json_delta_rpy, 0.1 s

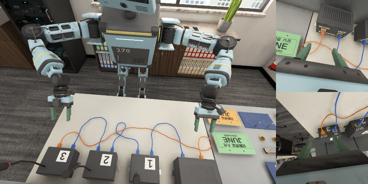R 605 -324 145, 68 1 -74, -1 100 0, 70. L 597 449 144, 64 1 -77, 1 -100 0, 70. Base. Camera 910 99 789, -64 -2 -77, -8 100 3

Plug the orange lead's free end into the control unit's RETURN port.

{"done": true}
